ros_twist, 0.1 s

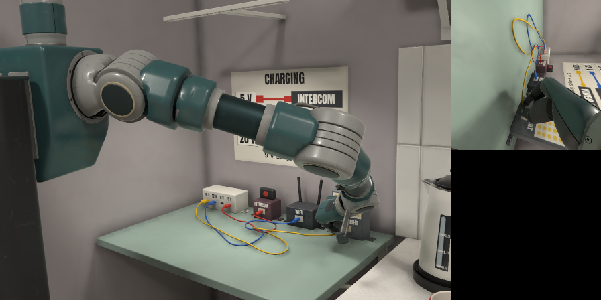R 553 -454 33, 68 -21 -70, 30 95 1, 0, tips 15 37 125, 17 52 126, 6 44 66, -9 40 59, -21 40 54. Base. Camera -595 -589 455, 92 36 -17, 35 -93 -5

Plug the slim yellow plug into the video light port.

twist: {linear: {x: 0.014, y: -0.012, z: 0.001}, angular: {x: 0.00, y: 0.00, z: 0.00}}
gripper: {position: 0.000}
thumb: {thumb_x: 0.000, thumb_y: 0.011, thumb_z: -0.010}
index: {index_x: 0.000, index_y: -0.011, index_z: -0.010}
middle: {middle_x: 0.000, middle_y: 0.000, middle_z: -0.010}
ring: {ring_x: 0.001, ring_y: 0.009, ring_z: -0.007}
little: {little_x: -0.004, little_y: 0.008, little_z: -0.012}
cmd_vel: {linear: {x: 0.000, y: 0.000}, angular: {z: 0.00}}
